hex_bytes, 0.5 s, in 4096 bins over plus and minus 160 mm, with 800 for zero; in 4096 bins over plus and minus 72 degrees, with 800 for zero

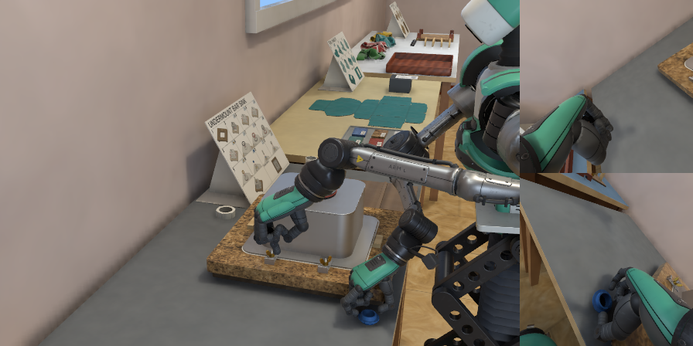R 232 740 1080, 0 100 0, -98 0 -20, 27, tips 16 18 107, 16 76 108, 6 44 74, -10 40 66, -22 39 60. L 31 509 949, -1 100 0, 98 1 -21, 0, tips 22 -44 81, 17 -48 125, 6 -43 75, -10 -40 66, -22 -38 60. Base. Camera 1513, 0 36 93, 100 0 0

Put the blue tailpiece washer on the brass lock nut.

7FC801828800800800BF28038258048007D9801800800800800800800800800800800800800800800800FFF800800800800800800800800800800800800800800800800800800
